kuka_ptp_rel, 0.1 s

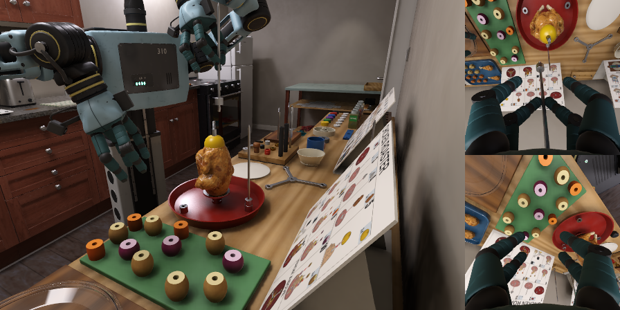R joints 81 76 -76 116 96 -74 -107, 464 -258 1013, 21 31 -93, -83 56 0, 52, tips 18 -34 131, 19 34 131, -19 34 131, -19 -34 131. L joints 118 10 -83 96 94 -102 5, 433 -25 1185, 40 7 -91, -18 98 0, 61, tips 18 38 131, 19 -39 131, -19 -8 130, -19 10 131. Torso joints 710. Base. Camera 929 -463 1197, -66 67 -34, 71 70 -2

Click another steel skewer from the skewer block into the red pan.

R: PTP_REL {A1 -0.07, A2 -0.07, A3 -0.06, A4 -0.04, A5 -0.09, A6 0.09, A7 0.01}
R: GRIP(51.8)
L: PTP_REL {A1 0.09, A2 -2.93, A3 -1.01, A4 -0.24, A5 0.29, A6 1.30, A7 2.94}
